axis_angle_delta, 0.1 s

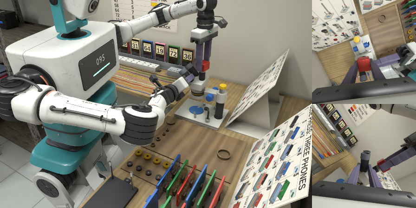R 358 346 996, 19 97 -13, 69 -4 72, 30. L 411 372 1057, 3 0 -100, -40 -92 -2, 43. Base. Camera 551 -603 1503, -29 78 -55, 94 33 -2

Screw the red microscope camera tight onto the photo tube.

right position: 0.0 0.0 0.1; rotation: 0.76 -0.24 -0.60 0.2; gripper: 1.7
left position: 0.0 0.0 0.0; rotation: -0.30 0.11 0.95 0.1; gripper: 7.0
base: 0.0 0.0 0.0
